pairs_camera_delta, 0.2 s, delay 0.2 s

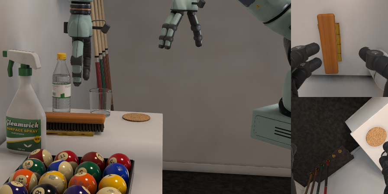R 135 -199 1535, -4 97 22, -73 12 -67, 152, tips 0 -92 177, 15 90 178, -15 90 178. L -193 -63 1227, -5 97 22, 3 23 -97, 71, tips 0 47 176, 15 -46 178, -15 -46 178. Camera 403, 4 -97 -22

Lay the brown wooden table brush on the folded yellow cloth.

R: position x=+0 y=+0 z=+0 | L: position x=+7 y=-9 z=-9 rotation rx=-0.3 ry=+0.1 rz=-0.6 thumb thumb_x=+0 thumb_y=+0 thumb_z=+0 index index_x=+0 index_y=-1 index_z=+0 middle middle_x=+0 middle_y=+0 middle_z=+0
